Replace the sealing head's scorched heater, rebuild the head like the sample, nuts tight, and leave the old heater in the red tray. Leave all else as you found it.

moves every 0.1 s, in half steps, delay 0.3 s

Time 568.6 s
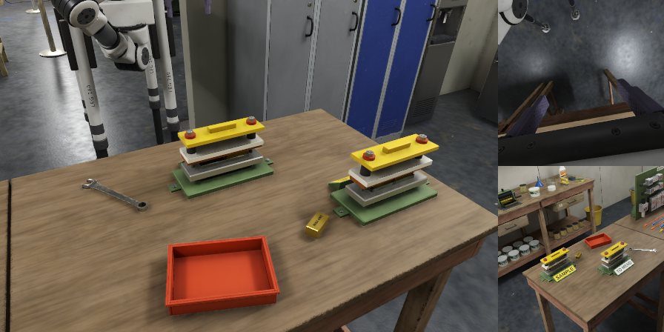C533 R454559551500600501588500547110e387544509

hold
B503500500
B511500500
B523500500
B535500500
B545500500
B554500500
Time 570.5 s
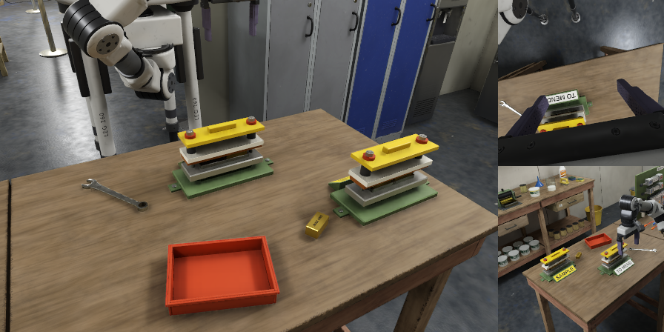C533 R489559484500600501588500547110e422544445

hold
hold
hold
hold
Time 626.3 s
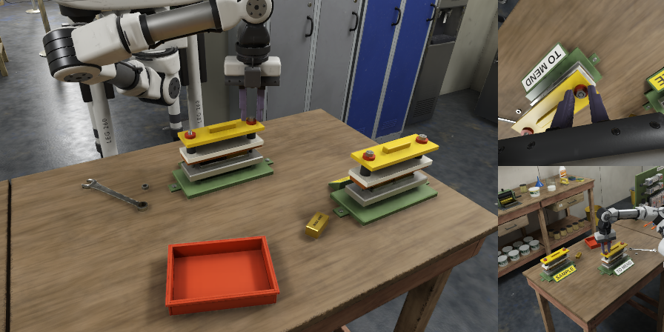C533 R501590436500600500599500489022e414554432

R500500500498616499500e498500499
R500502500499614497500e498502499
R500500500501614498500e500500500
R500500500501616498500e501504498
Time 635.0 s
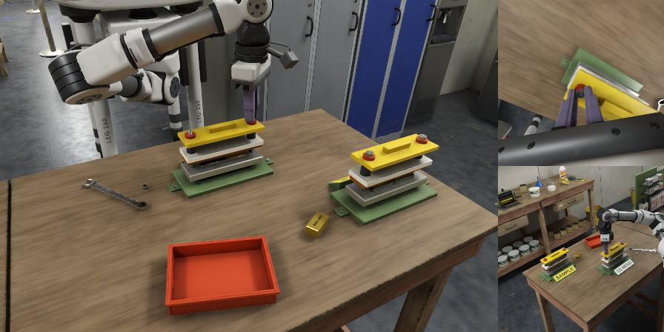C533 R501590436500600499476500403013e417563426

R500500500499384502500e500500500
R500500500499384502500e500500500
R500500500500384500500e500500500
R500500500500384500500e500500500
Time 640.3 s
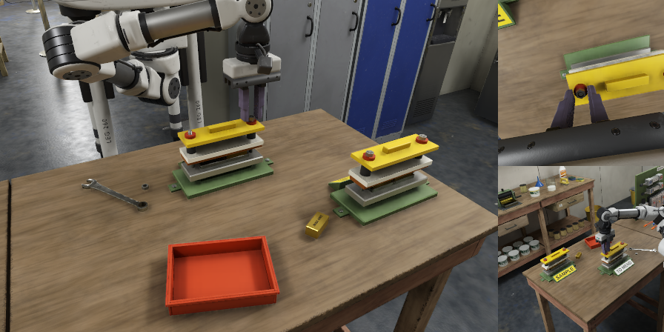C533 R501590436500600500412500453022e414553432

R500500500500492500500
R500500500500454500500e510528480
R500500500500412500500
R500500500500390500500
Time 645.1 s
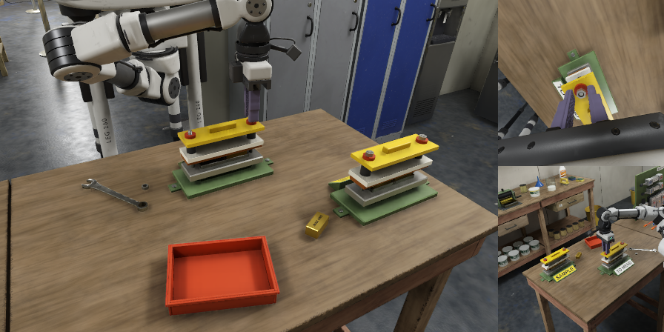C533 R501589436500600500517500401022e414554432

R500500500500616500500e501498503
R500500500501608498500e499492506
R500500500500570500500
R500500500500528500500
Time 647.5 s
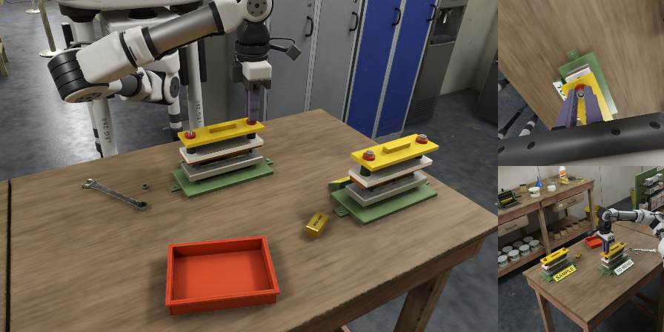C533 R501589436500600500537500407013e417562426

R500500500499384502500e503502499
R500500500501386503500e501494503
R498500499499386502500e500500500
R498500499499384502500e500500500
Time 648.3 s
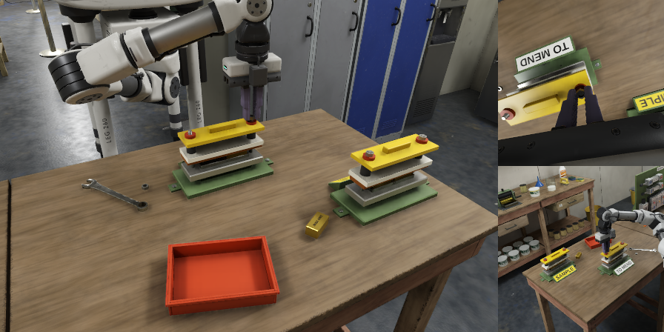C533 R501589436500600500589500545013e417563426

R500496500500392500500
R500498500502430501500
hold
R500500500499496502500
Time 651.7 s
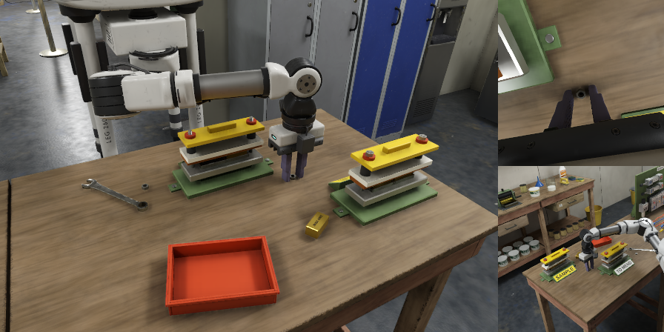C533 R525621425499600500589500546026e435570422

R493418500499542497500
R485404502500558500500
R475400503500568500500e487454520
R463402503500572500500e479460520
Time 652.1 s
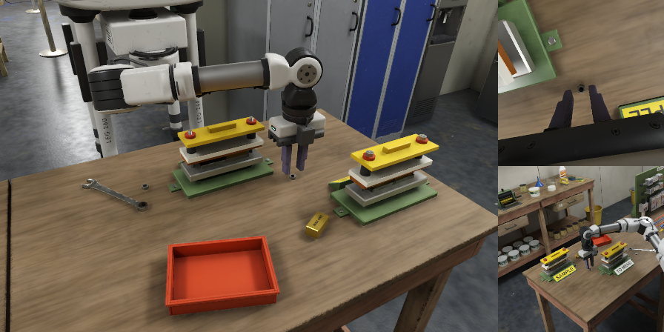C533 R525615426500600500592500539026e435567423

R449412504500574500500e462458524
R433422506500574500500e451470519
R419438507500574500500e434478520
R407460507502572501500e416482526
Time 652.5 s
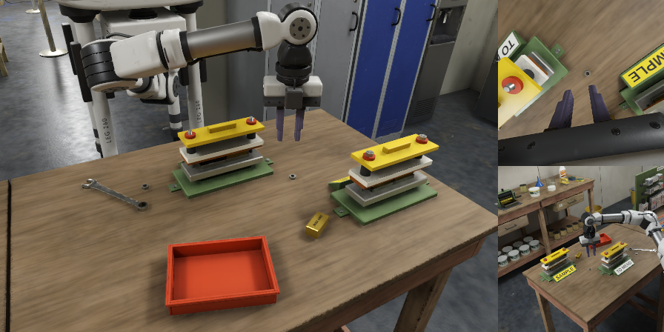C533 R520594426500600500600500494026e432557428

R401482508502572501500e410500520
R403504506500572500500e408510521
R421520503500562500500
R449526504500546500500
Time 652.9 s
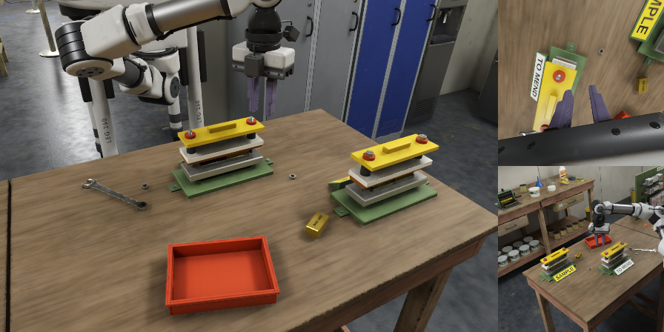C533 R503581427500600500583500444026e418551432

R475520503502528501500
hold
R498504499
hold
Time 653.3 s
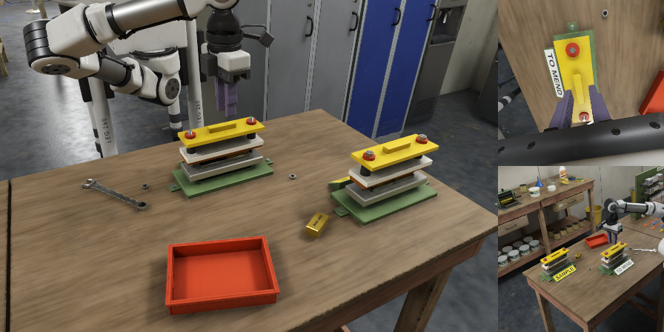C533 R487583428500600499551499414026e401552437

hold
R500514500
R500528500
R500534500
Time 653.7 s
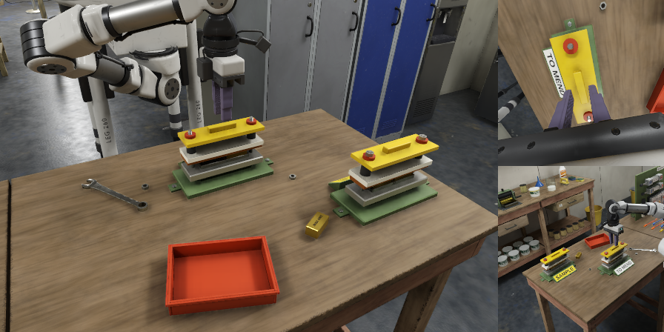C533 R486585428500600500547500412026e400552438

R500530500
R500518500
hold
hold
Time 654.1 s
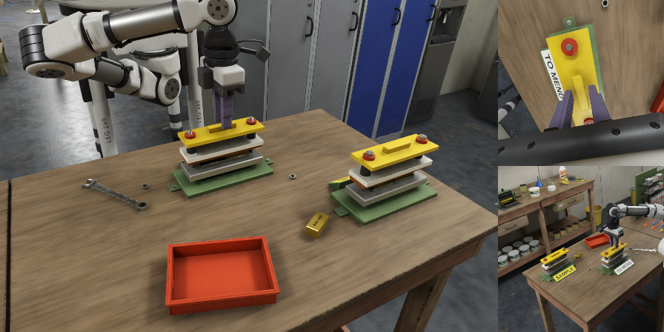C533 R486590428500600500547500412026e399554437

hold
R500488500
R502474501
R503466502
R505468503
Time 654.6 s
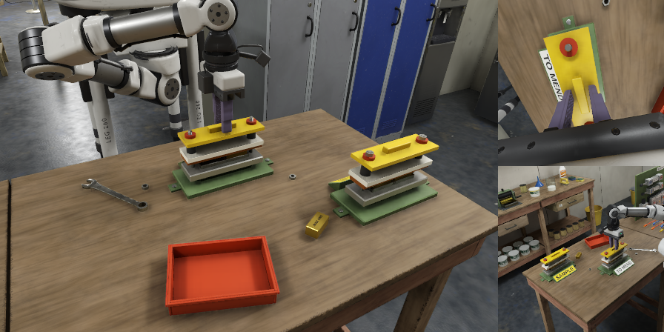C533 R486591428500600500547500412026e399555436

R505480503
hold
hold
hold
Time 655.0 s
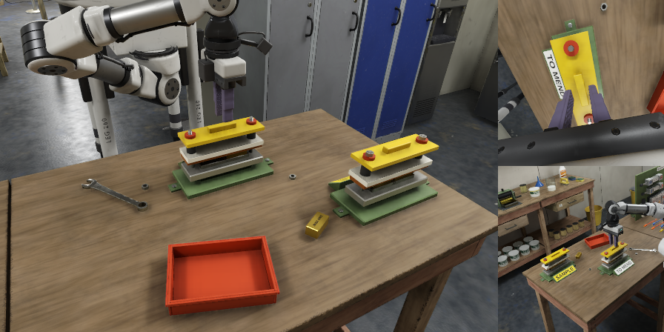C533 R487585429500600500547500412026e400553437

R497514498
R495528497
R495534497
R499532497
R500520500
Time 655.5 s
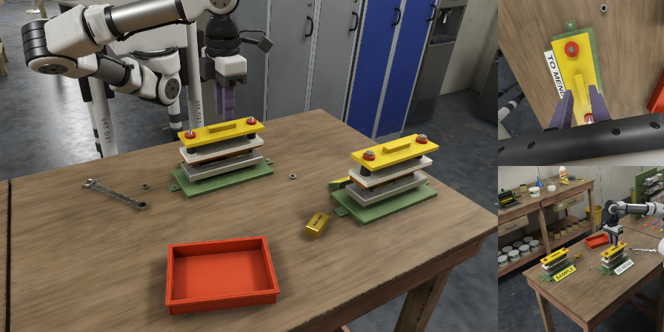C533 R487586429500600500547500412026e401552437

hold
hold
hold
R500500500500500500483
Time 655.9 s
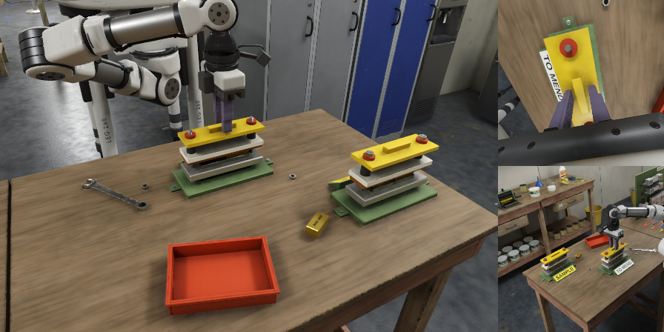C533 R486592428500600500547500412026e399555436

hold
hold
hold
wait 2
R500498500
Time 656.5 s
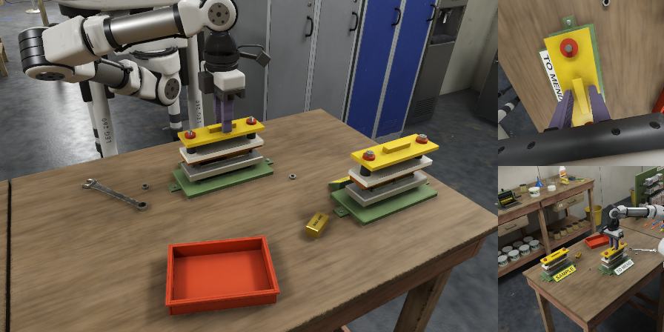C533 R486592428500600500547500412022e399555436

R500490500
R500478500
R500464500
R500454500
R497456493
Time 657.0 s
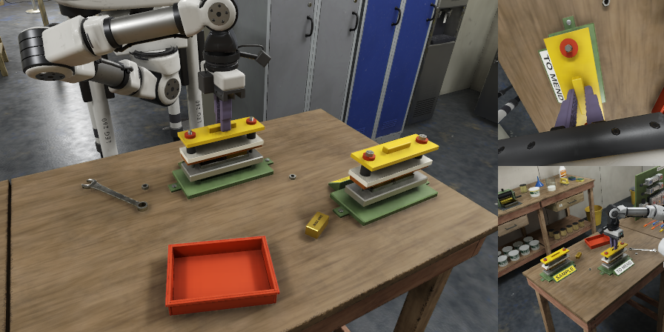C533 R486591428500600500547500412014e399555436

R491464485
R481476470
R472486457
R465498446
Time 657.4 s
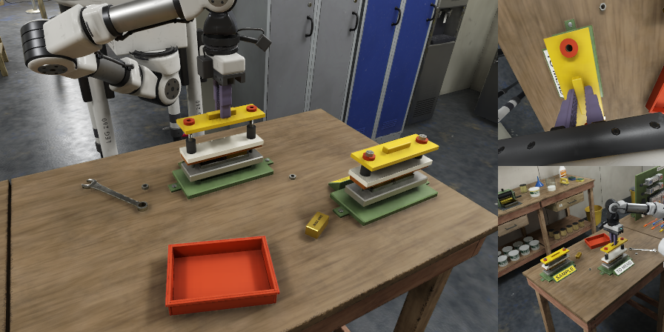C533 R486583428500600500547500412014e401552437

R461508441
R460516438
R462520439
R463524442
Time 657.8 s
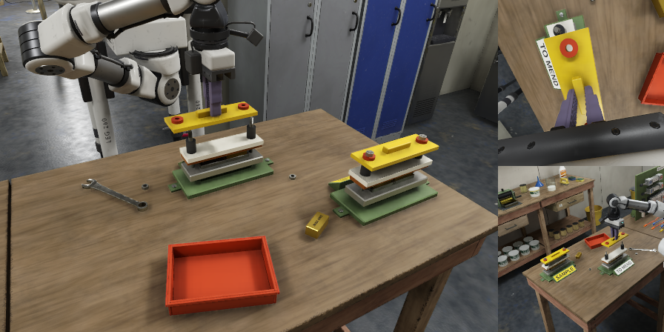C533 R481580420500600500547500412014e398553438

R464528443
R466530444
R465534446
R466538449
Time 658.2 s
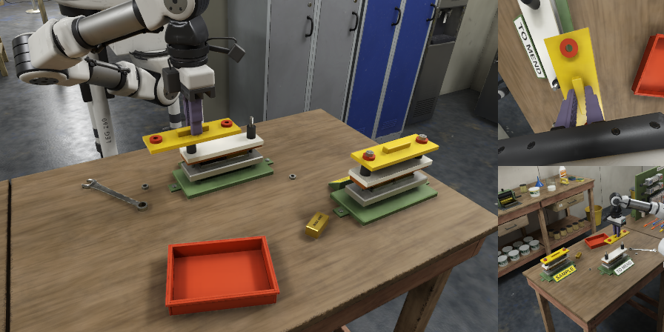C533 R473584407500600500547500412014e394559437

R467540450
R471544452
R472548455
R474552458e486516503
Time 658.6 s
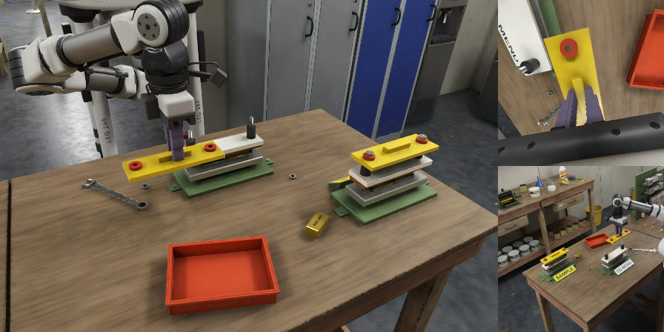C533 R465592395500600500547500412014e391564436

R478556463e488498509
R483560471e489500507
R485560479e487518502
R491554488
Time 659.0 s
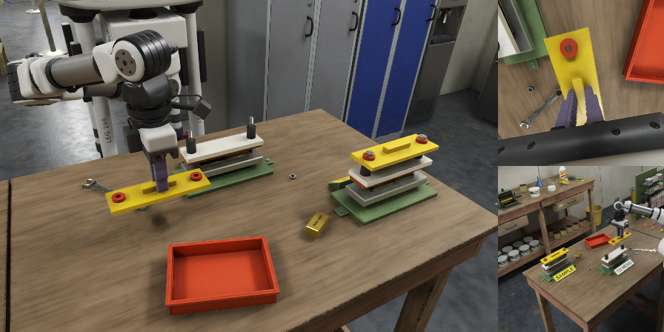C533 R460602386500600500547500412014e389570435

R497544493
R501530498
R500520500
hold
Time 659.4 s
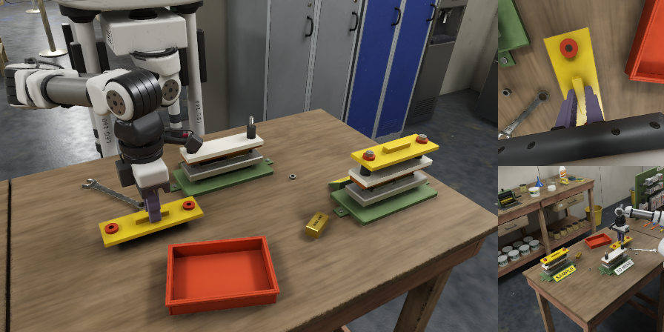C533 R456615381500600500547500412014e386572436

hold
R500502500500500500540
R500502500500500500540
R500502500500500500540
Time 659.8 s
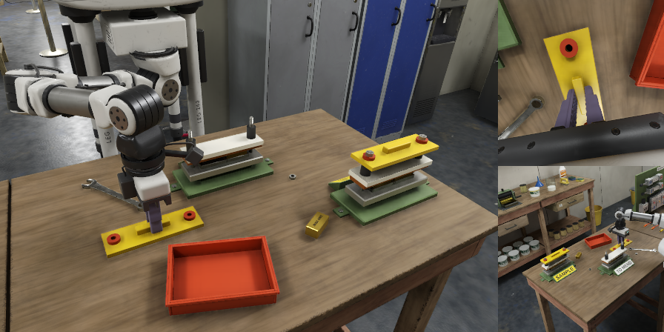C533 R457619381500600500547500412014e386574435

R500502500500500500540
R500500500500500500528
hold
hold
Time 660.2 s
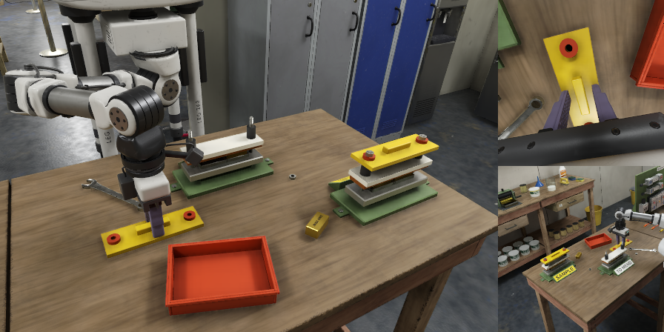C533 R457619381500600500547500412042e386575435

hold
R500496500
R500484500
R501468503
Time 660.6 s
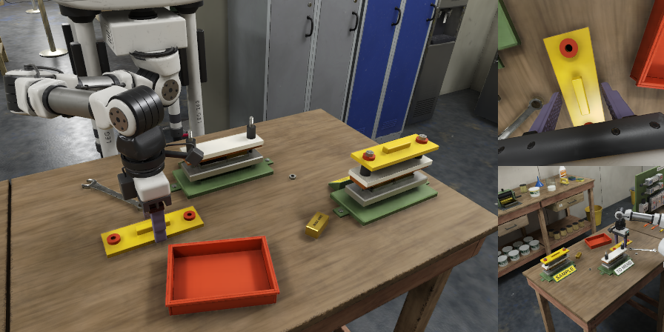C533 R457619381500600500547500412063e386575435

R505440508
R510416518
R521406534
R531410549
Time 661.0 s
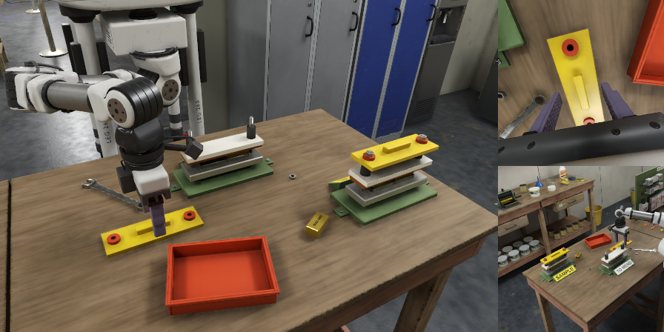C533 R457615381500600500547500412063e386573435

R540422564500500500500
R546434575
R550446582
R553456586
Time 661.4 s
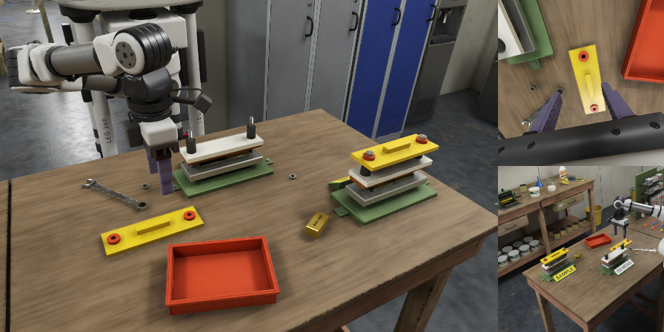C533 R462596389500600500547500412063e389564437

R555466590
R558474594
R557486591e526484495
R552498583e529502483
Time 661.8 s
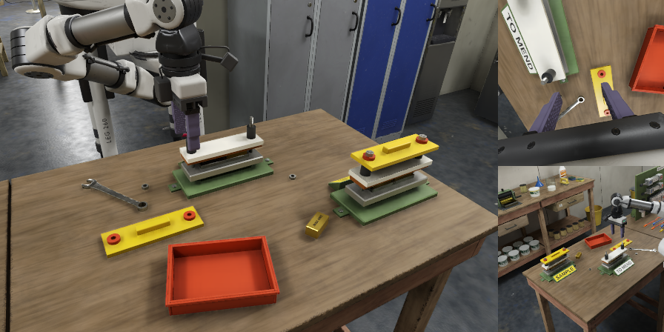C533 R472585406500600500547500412063e393556440

R540510562e522508483
R524516538e511504490
R510512518
hold
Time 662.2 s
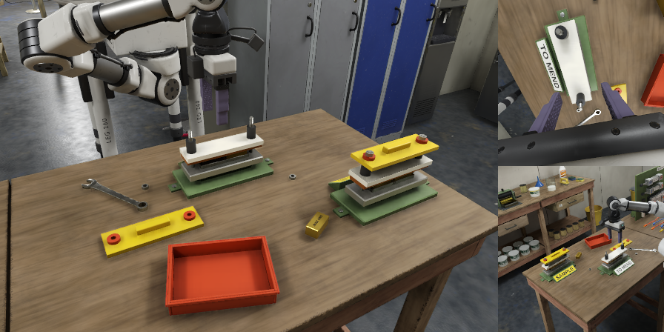C533 R483583425500600500547500412063e398552439

hold
hold
R500518500
R500540500
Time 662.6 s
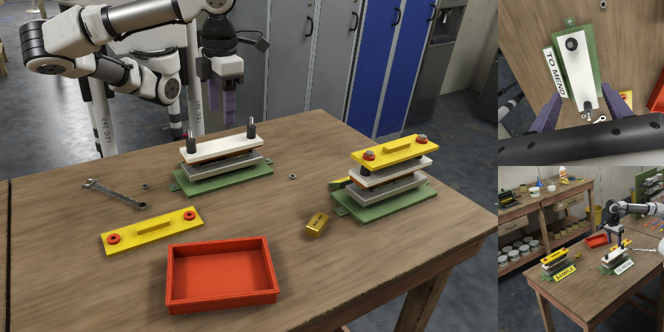C533 R485585428500600500547500412063e400552438

R499566497
R501578498
R500570500
R500550500
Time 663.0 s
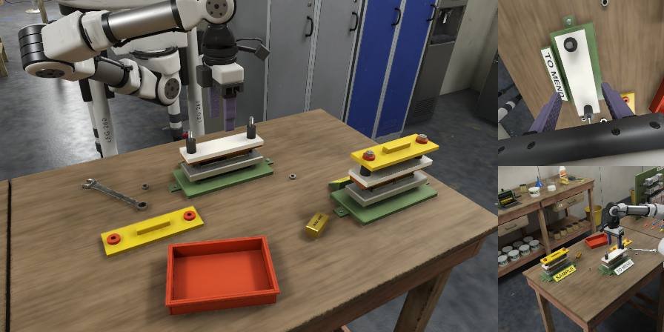C533 R485590428500600500547500412063e399554437

R500526500
hold
hold
hold
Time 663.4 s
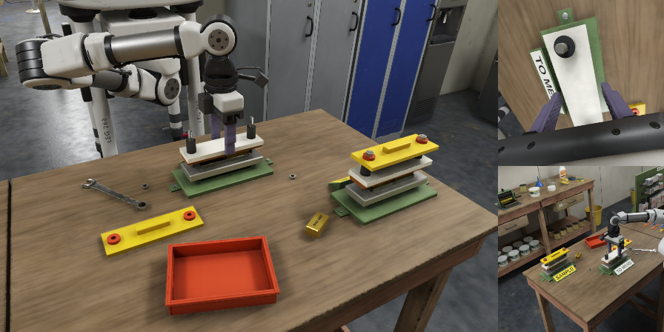C533 R485603428500600500547500412063e397560435

R500498500500500500482
hold
R500500500
hold
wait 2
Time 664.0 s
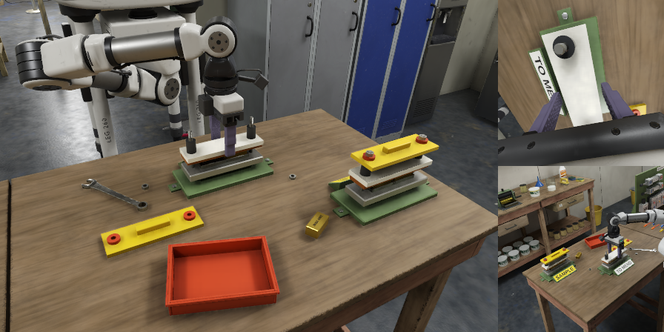C533 R485603428500600500547500412056e397560434

R500496500
R500488500
R500474500
R500462500
R500450500
R499444502
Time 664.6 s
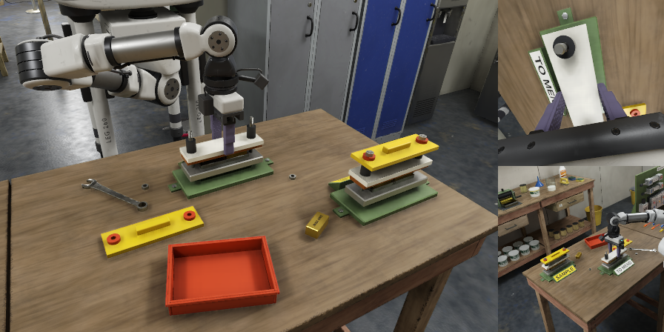C533 R485603428500600500547500412052e397560435

R499444502
R500450500
R502460497
R505468491
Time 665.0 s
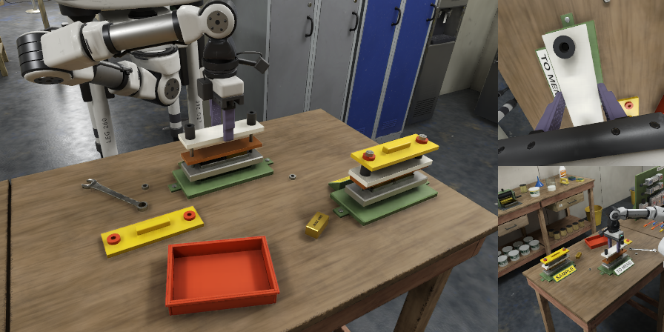C533 R485593428500600500547500412052e398556436

R511478481
R517490468
R523504455
R527516448
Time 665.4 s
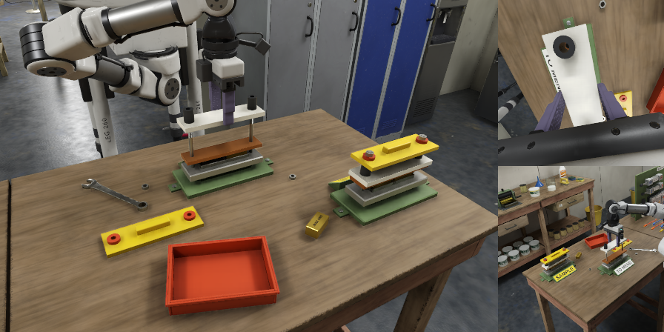C533 R486585427500600500547500412052e400553437

R528526447
R527534448
R524540454
R522546457
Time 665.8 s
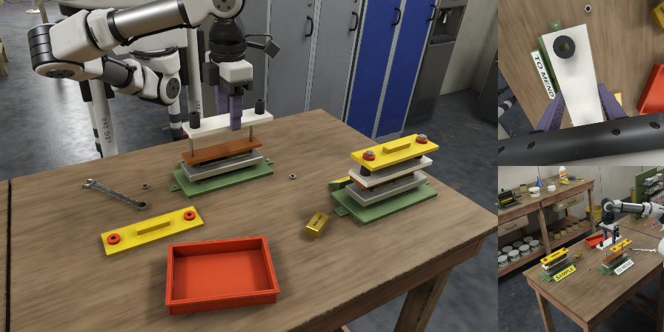C533 R490585419500600500547500412052e406554434

R518552462
R517556468
R513558475
R511560478
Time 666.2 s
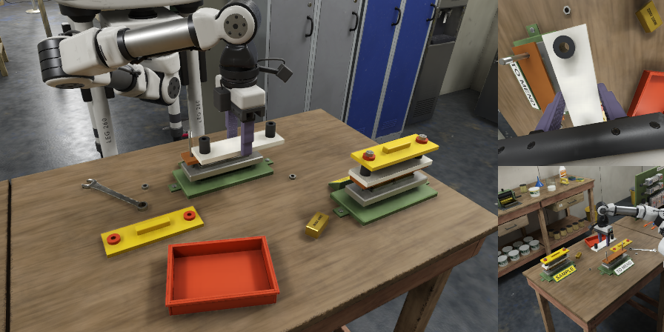C533 R495594409500600500547500412052e411558430

R509562485
R506562490
R503554495
R499544497
